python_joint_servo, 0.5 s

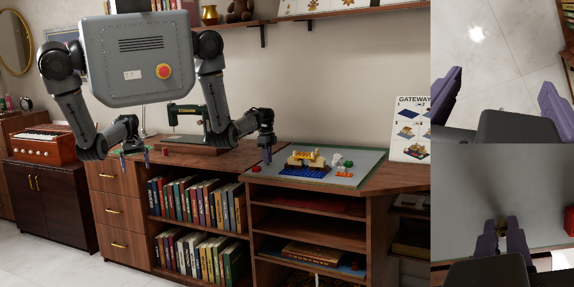R joints 2 5 47 90 24 -95 73, 289 -581 796, 0 0 -100, -59 81 0, 14. L joints 15 -9 -29 79 -5 -97 35, 463 -11 829, 0 0 -100, 0 -100 0, 94. Torso joints 496. Base. Camera -1371 257 1367, 91 -33 -25, -36 -93 -9
right.servo_j([0.029, 0.084, 0.825, 1.575, 0.418, -1.661, 1.270])
right.gripper.move(0.014)
left.servo_j([0.266, -0.163, -0.504, 1.380, -0.085, -1.690, 0.612])
left.gripper.move(0.094)
torso.move(0.496)
base.move(0.000, 0.000, 0.000)

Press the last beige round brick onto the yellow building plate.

right.servo_j([0.001, 0.114, 0.972, 1.690, 0.305, -1.791, 1.242])
right.gripper.move(0.000)
left.servo_j([0.266, -0.163, -0.504, 1.377, -0.085, -1.688, 0.612])
torso.move(0.497)
